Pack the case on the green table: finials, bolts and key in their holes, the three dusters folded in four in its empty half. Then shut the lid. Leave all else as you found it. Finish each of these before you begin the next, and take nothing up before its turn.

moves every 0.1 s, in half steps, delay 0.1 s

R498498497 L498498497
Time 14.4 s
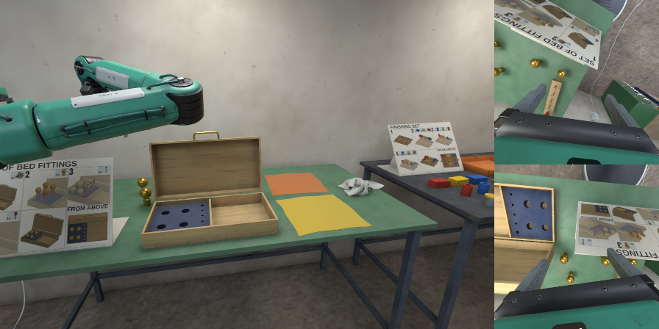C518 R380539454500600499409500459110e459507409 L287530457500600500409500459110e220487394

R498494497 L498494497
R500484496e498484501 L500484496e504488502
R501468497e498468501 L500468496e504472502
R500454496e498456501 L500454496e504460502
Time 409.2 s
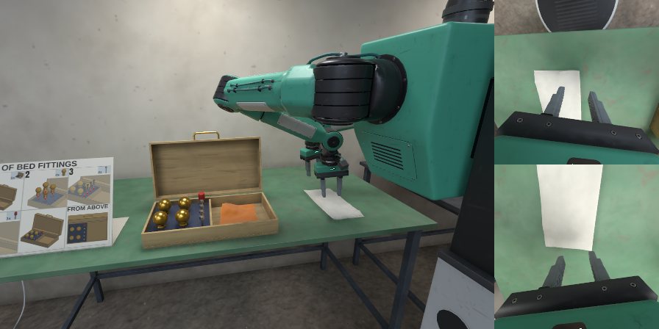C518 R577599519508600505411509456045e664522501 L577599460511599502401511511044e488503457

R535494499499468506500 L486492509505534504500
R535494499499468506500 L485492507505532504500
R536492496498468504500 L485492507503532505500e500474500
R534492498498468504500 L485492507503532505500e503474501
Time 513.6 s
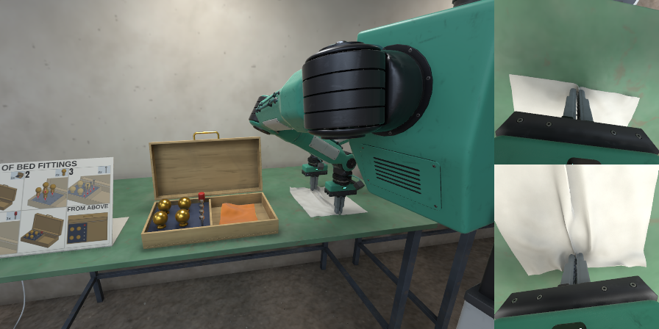C518 R578622526500600500402500482003e651522487 L589623469500600500401500486003e516520438

R501472497500502500500 L501472497
R501460497 L500462496
R500454496 L501454494
R500450496e505472504 L501452494e495468503
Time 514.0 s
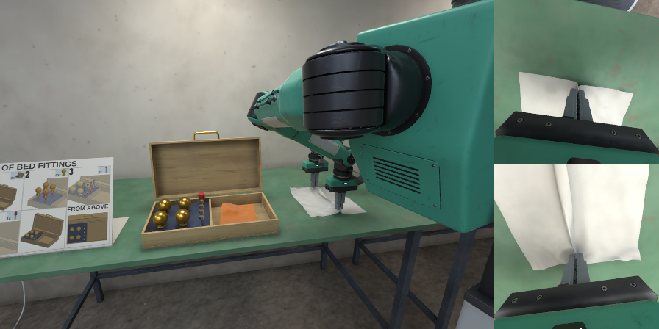C518 R578616526500600500401500483003e653518488 L590616469500600500401500486003e514516438

R501450497 L501452494
R501450497 L501450494500498500500
R501450497 L502450496
R500448496 L504450495
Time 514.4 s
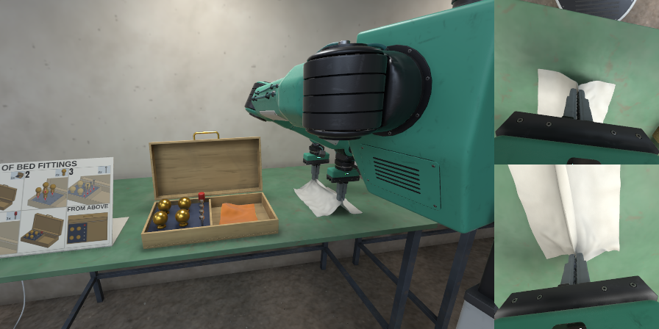C518 R579606526500600500401500483003e656512488 L590606468500600500401500485003e513509438

R504450495 L503450493
R504450495 L505450492
R507452493e510474501 L507452493e499470503
R510452494e510474501 L514454491500498500500
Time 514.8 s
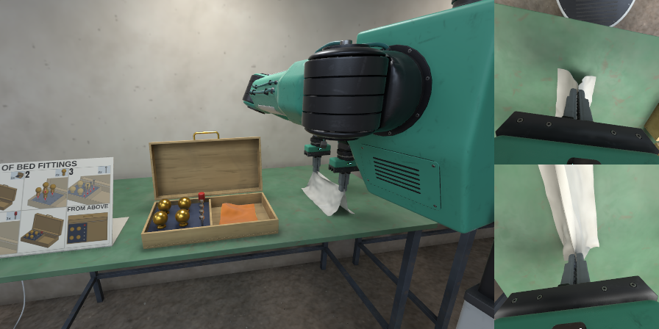C518 R580596526500600500401500483003e659506488 L591596468500600500401500485003e512503438

R516454492e516474499 L519456488
R522458491 L525460487
R527464487 L531464485500498500500
R535472488 L535472485
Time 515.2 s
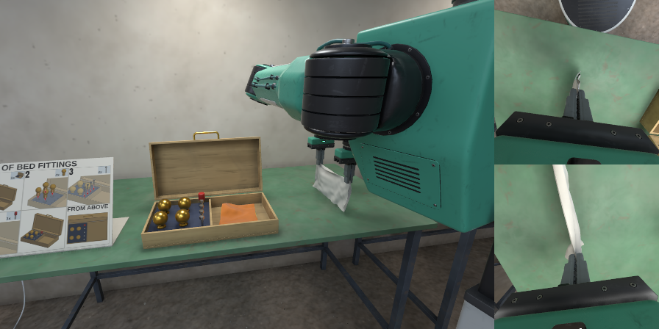C518 R584587524500600500401500483003e665501487 L596588466500600500401500484003e514498439

R539480487 L543480485
R542488488 L544490487
R540498489 L542500488
R537504491 L536504489
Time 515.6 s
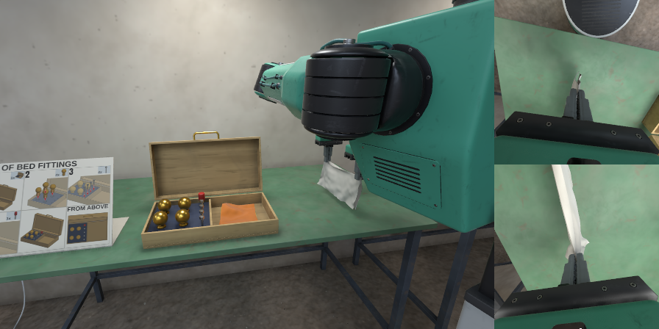C518 R593585522500600500401500483003e674500485 L605586464500600500401500483003e522498440

R528506492 L530506491
R519504493 L519504493
R508500495 L510500494
R503498498 L502498496
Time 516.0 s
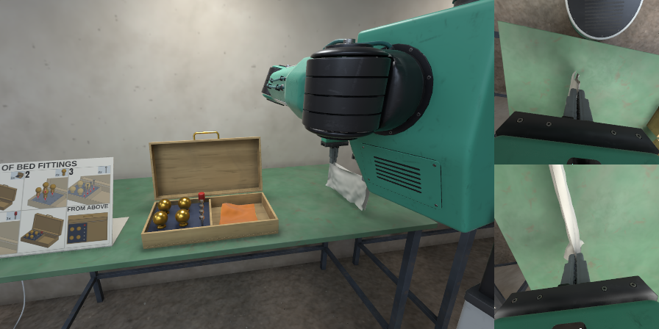C518 R598586521500600500401500483003e678500484 L610587463500600500401500483003e526499440

hold
hold
hold
hold
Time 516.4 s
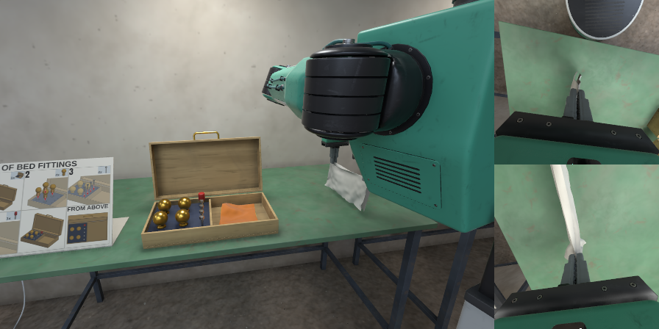C518 R598586521500600500401500483003e678500484 L610587463500600500401500483003e526499440

hold
hold
hold
hold
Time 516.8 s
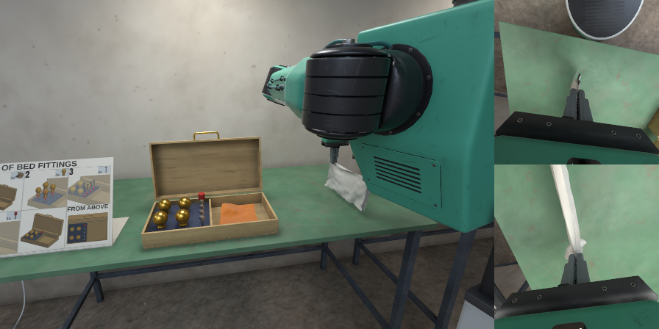C518 R598586521500600500401500483003e678500484 L610587463500600500401500483003e526499440

R498504497501500497500 L496506498501498497500
R495512496 L495514496500498496500
R491522496501500494500 L491522496501500494500e486516500
R489528498502500492500 L488528496502500492500e483518499
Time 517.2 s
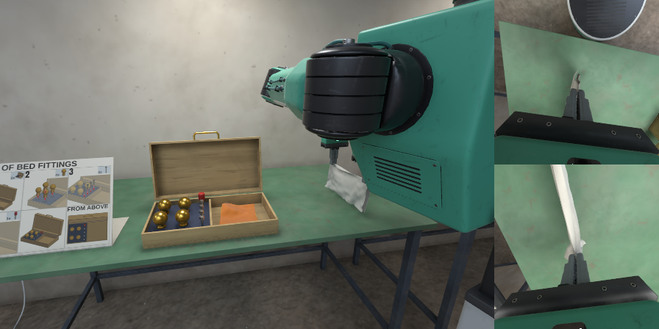C518 R597589521503600500401503483003e676501485 L609590463502600500402503483003e524501440

R482532495502500489500 L482532495501500490500e471520495
R480534494502500489500e449512513 L477534493502500489500
R473528495502500489500e444510512 L472532494502500489500e477514498
R470528493504500488500 L471530492501500487500e451526490
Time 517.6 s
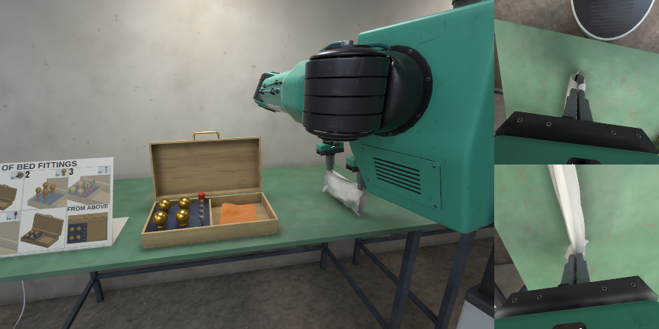C518 R593596521510599501402510483003e667503487 L605597462510600502402510483003e518504440

R471528492504500488500 L470528490503500486500
R470526493504500488500 L469528491503500486500
R467526493501500487500 L467528493501500487500
R467524493503500486500 L467526493501500487500
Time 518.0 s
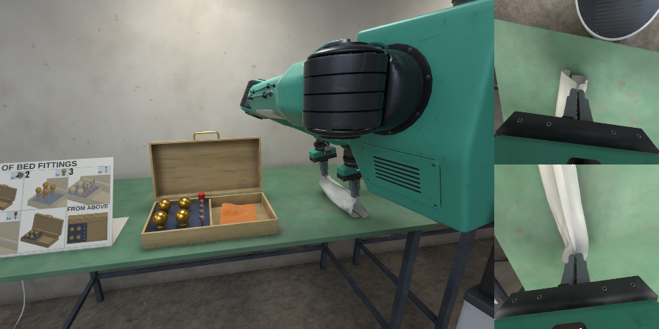C518 R587602519519598503403519483003e655506488 L599603461519598503403520483003e507510437

R467522493503500486500 L466524491503500486500
R467522493503500486500 L466524491503500486500
R467522493503500486500 L466524491503500486500
R467522493503500486500 L467524493503500486500e453524478
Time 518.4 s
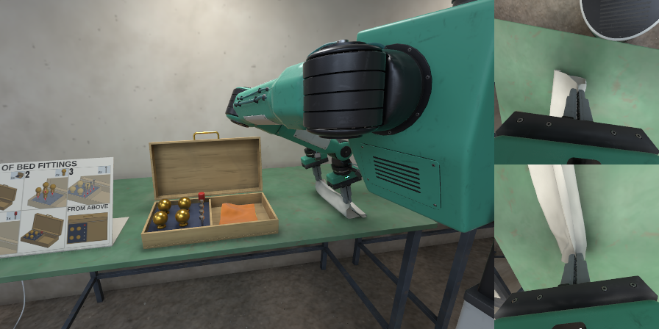C518 R580608518529596505406529484003e642510488 L592608459529596505406529483003e496515433

R467520493503500486500 L465522494503500486500e452520476
R465518494503500486500 L464520492503500486500
R465518494505500485500 L463520490502500485500
R464520492505500485500 L465520489502500485500
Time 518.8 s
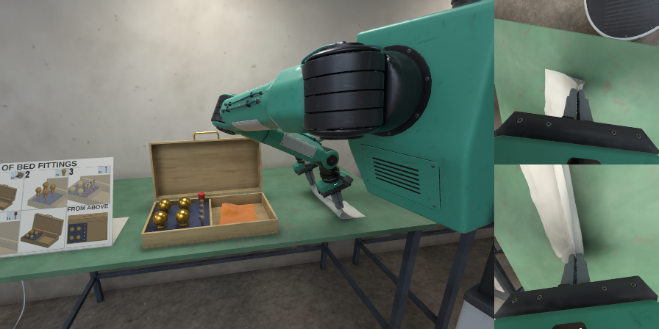C518 R573612517539592506409539484003e629516486 L585613458538592507409539484003e486520427

R464518492505498485500 L466522491502500485500
R467518493503498486500e422526474 L466520491503500486500
R470518493503500486500e429530469 L467518493501500487500
R471512495504500488500e436532470 L471516492502502489500
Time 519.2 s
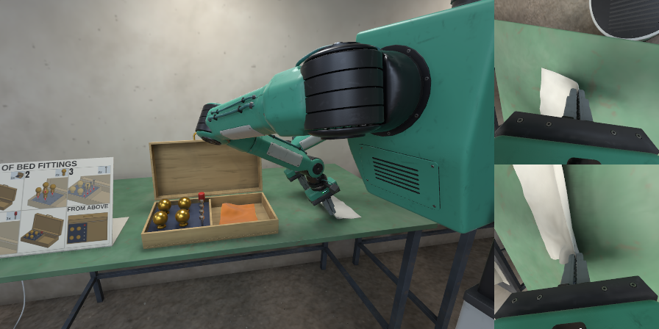C518 R566617516548587508414549485003e615521481 L578617457548587508414549484003e477525420

R478510495504500491500 L480514494501502490500
R486506497503500493500 L485508495500500493500
R493504497 L493502497
L498500497502500499500
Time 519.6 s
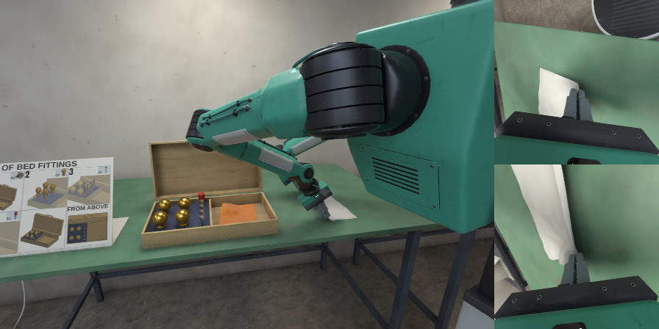C518 R562619515553585509417553486003e608525477 L574619456552585509417553485003e472527416

hold
hold
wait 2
R504498500 L505498497
hold
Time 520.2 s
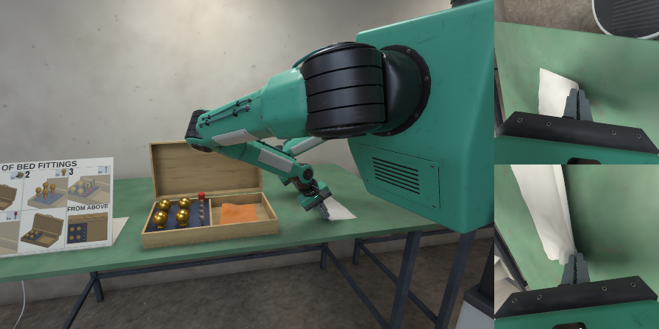C518 R562619515552585509417553486003e608525477 L574619456553585509417553486003e472527416

hold
hold
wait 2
R500498500501500497500 L501500497499500498500
R498496501 L500500496500500496500
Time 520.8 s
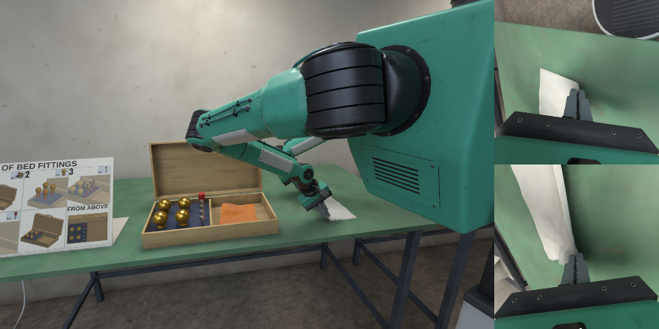C518 R562619515553584509417554486003e607525477 L574619456553584509417554486003e472528416

R496496500500498496500 L496498493
R496496500501498494500 L496498493501500497500
R498498501 L498498494501500497500
hold
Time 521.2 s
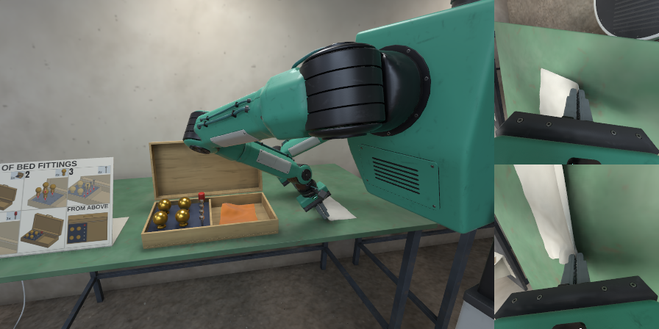C518 R561619516555583509419556485003e605526475 L573619456555583510418556486003e471528415

hold
hold
R502498499500500500519 L504498495500500500519
hold
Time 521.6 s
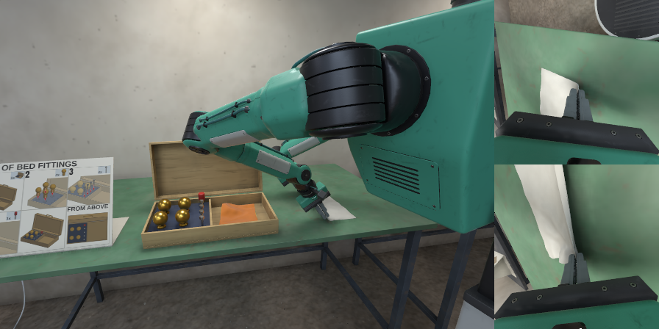C518 R561619516555583509419556486013e604526475 L574619456555583510418556486009e471529414

R501498497
hold
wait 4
R502498496
L501500497
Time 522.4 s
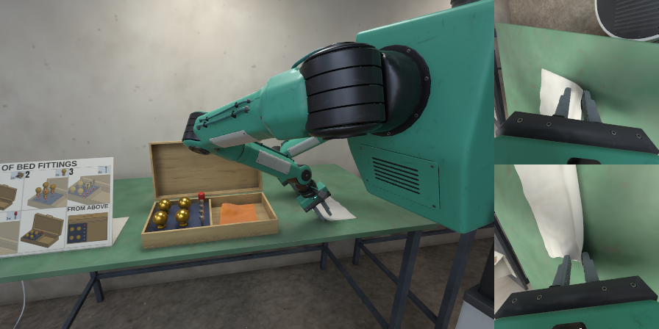C518 R561619516556583509419556485022e604526475 L574619456555583510418556486022e471529414

hold
hold
hold
R495484496500500507500 L493482497499500506500e501476509
R487468494498500515500 L487468494497500514500
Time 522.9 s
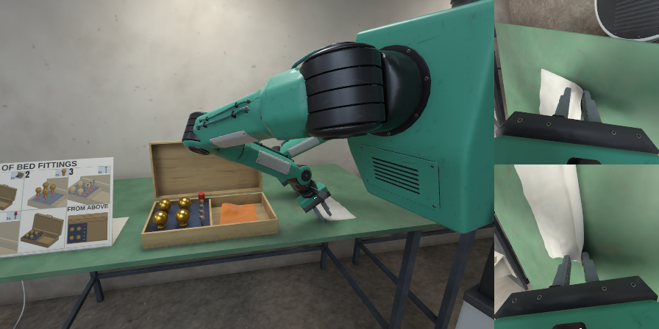C518 R561618515554583509418555485022e605525476 L573619455554584509418555485022e471527415

R483460496497500518500 L485460495497500518500
R485464495496502517500 L487464494496500517500
R491476496 L490476495
R496490498500500504500
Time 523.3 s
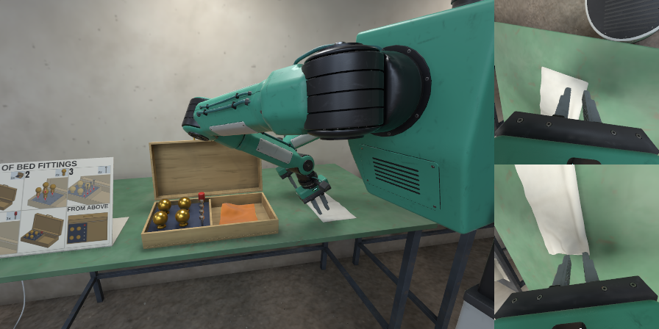C518 R557611515545589507412546485022e610519480 L570612455545589508413546484022e471519417

L499498498501502502500
hold
hold
R503492498499500506531 L503494498499500506531
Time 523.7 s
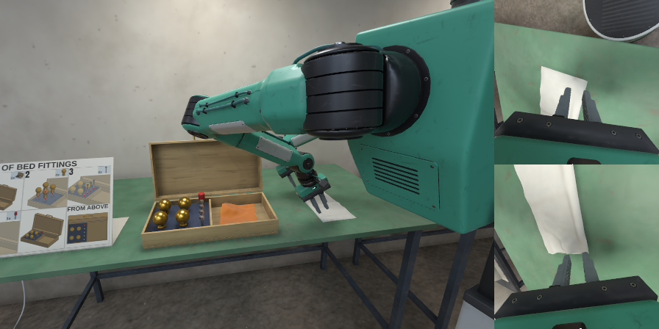C518 R557611515545589508412545485022e611519480 L570612455545589508412545485022e471518417

R505486497498500511500 L505486497498500511500
R509476499497500518500e541476519 L509476499497500518500
R511472498496500524500e554470522 L509470499496500524500
R512464500494498528500 L510464501497500528500
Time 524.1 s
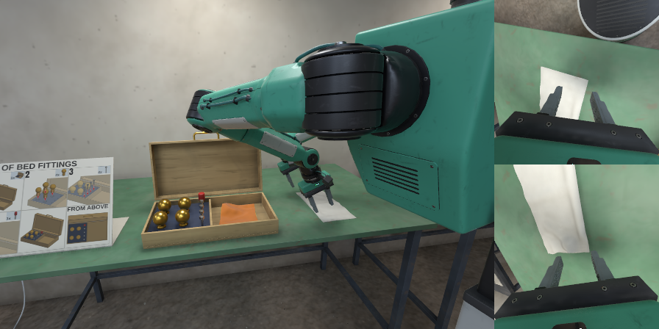C518 R558607515534594506407534484053e620514484 L570608455534594506407535484053e476512422

R516462499493494530500 L507462500496504531500
R521464499492486529500 L504464502498512527500
R528472499493480523500 L498468504499520522500
R529480498495474515500 L492478505502526515500e522468512
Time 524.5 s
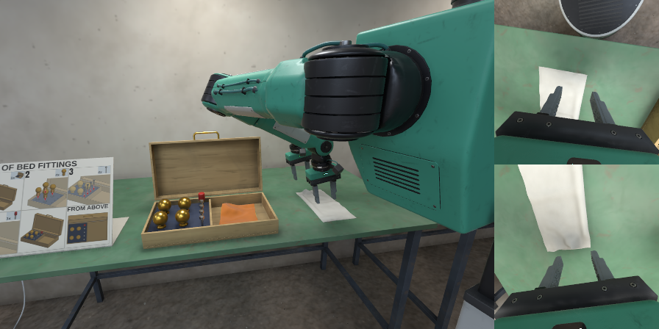C518 R562601516514599504404515475053e637509488 L571601456516599503402516492053e485503428

R532486499496470509500 L487486506504530510500
R534492498499468506500 L484492505503532505500
R534494498499468506500 L483494506503534505500
R533492496498468504500 L483492506503532505500
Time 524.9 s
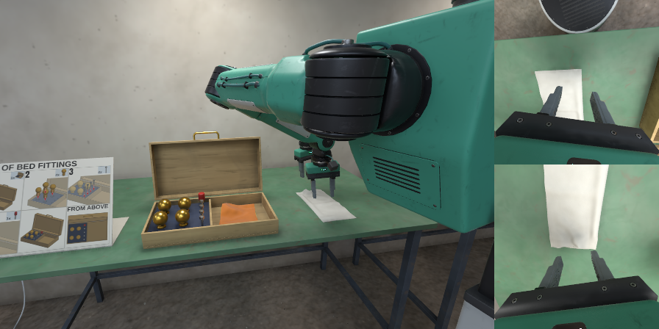C518 R569599516508600505412509454053e649507489 L568599458511599502402511515053e486499429

R534492498498468504500e539490499 L484492505503532505500
R534494498499466506500 L485492507505532504500
R534494498499466506500 L485492507505532504500
R532492499499468506500 L484494505505532504500
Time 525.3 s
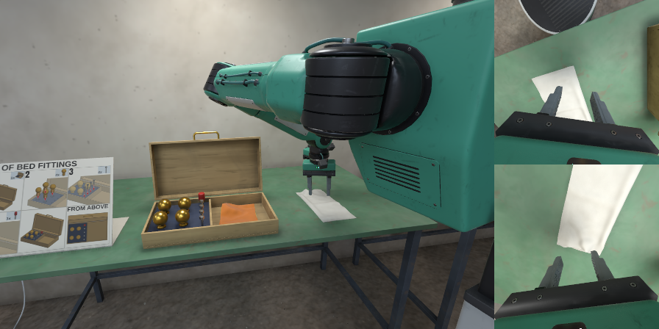C518 R576598516502600505425505434053e658506488 L565598459509600503407507537053e485497428

R532492499500468504500 L484494505503532505500
R534492498499468506500 L483492506503532505500e499490498
R532492494498468504500 L484492508503532505500e499488498
R532492491498468504500 L488492510504532502500e499490498
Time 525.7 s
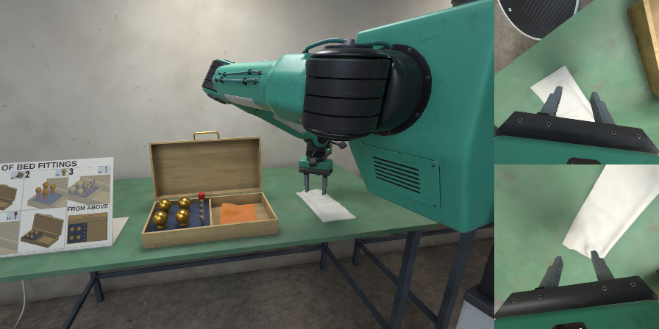C518 R583596516497600504442502418053e668505487 L562597461507600504419503558053e484495428

R529494486498468504500 L490494514504532502500e500500500
R529496479499468503500 L490494518504532502500e500502500
R527496471499468503500 L493496523503532501500
R524496463499468503500 L497496528502532499500
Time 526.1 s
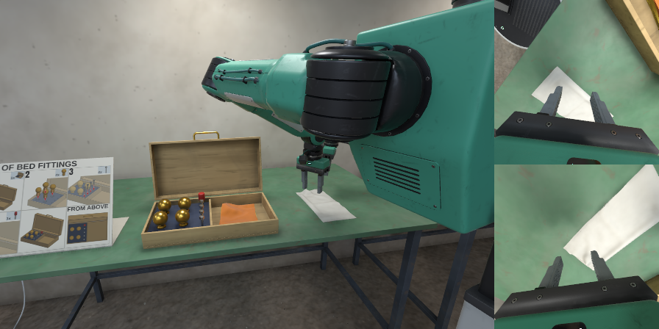C518 R590596512494600503463500407053e676505485 L560596466506600504434501575053e484495428

R523496457499468503500e528492492 L499496532502532499500
R521498454501466502500 L501498535502532499500
R519498452501466502500 L502498537502532499500
R521498451500468500500 L502498537502532499500
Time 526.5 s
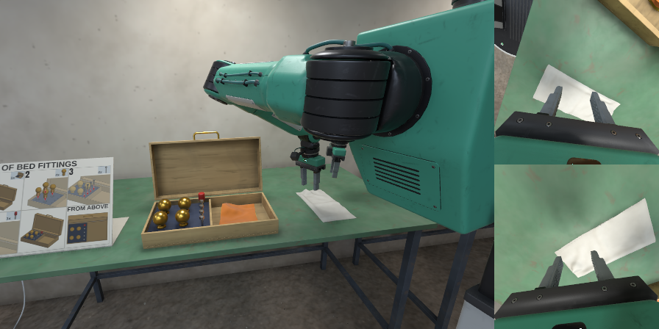C518 R594595504491600501487500401053e683504483 L560596473508600503454501589053e485497429

R521498451498468501500 L503498538502534499500
R517502452498468501500 L504502540502534499500e518518510
R510508451499468503500 L510508539501530497500e525520513
R490518459501476502500 L522520531502524499500
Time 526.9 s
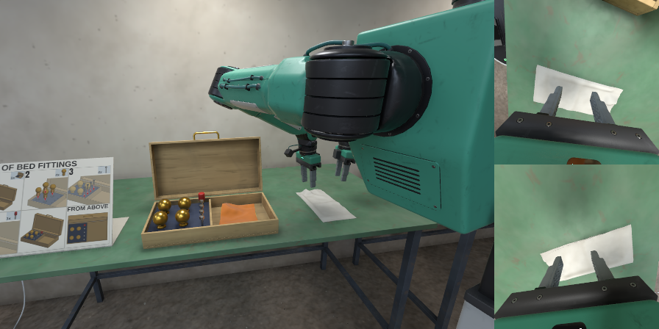C518 R598596494490599499510500400053e688504480 L562596482510599502476501597053e489501431

R475528468500484500500 L532530520502516499500
R469530481 L532530513
R473524491 L523524507
R482510495 L512512500
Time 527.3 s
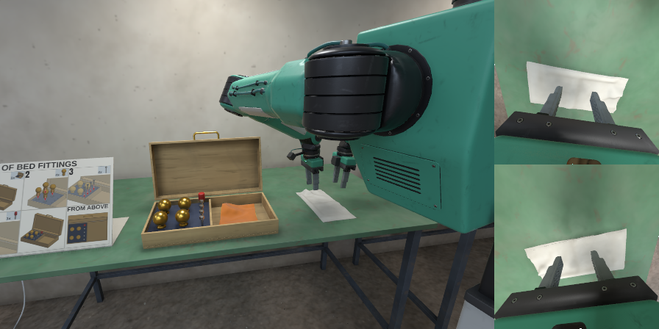C518 R593602490490599498517500401053e683507483 L568603486511599501483501598053e496507433

hold
L500498496
hold
hold
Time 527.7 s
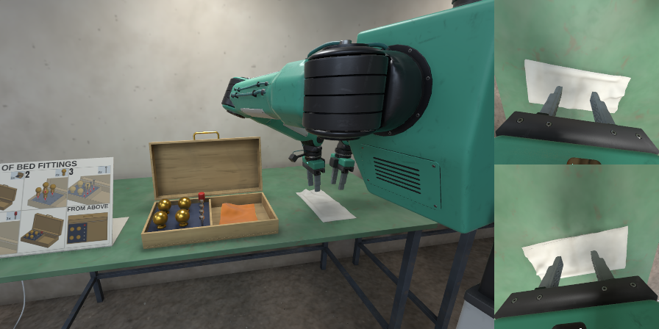C518 R592602490490599498517500401053e682508483 L568603486511599502482500598053e496507434

R499500498 L499498498
R498500497
R496500498 L496496498
hold
hold
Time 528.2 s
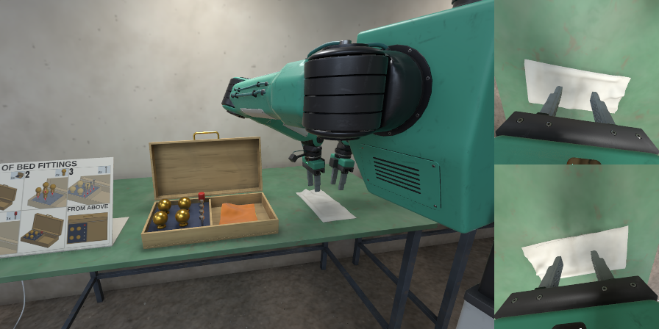C518 R592603490490599498517500401053e682508483 L568603486511599502482500598053e496507433

hold
R499504498 L501506497
R499512498 L499514498
R498524497 L499524498
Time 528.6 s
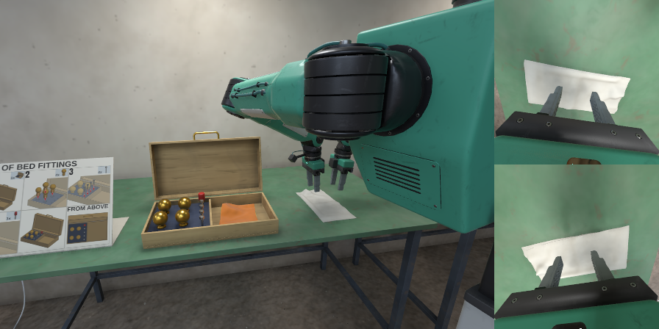C518 R592604490490599498517500401053e681509483 L568605486511599502482500598053e496508434

R498530497500498500500 L497530499
R498536497e482516505 L496538498500502500500
R497538499 L496542498
R497540499 L497542499e517528504
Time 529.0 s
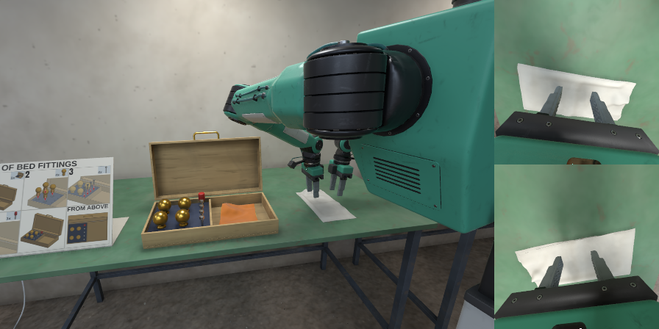C518 R591612490490599498517500402053e679512484 L568612486511599501483501599053e498514434

R498540497 L499542498
R499538498 L499538498
R499534498 L500534496
R499526498 L498526497501500502500
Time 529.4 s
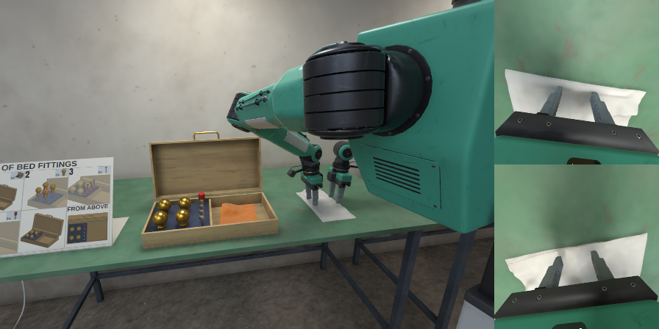C518 R591620490490599498517499402053e677517484 L568621486511599501483501599053e500519434

R500518496 L498518497
R500508496 L499508498
hold
hold
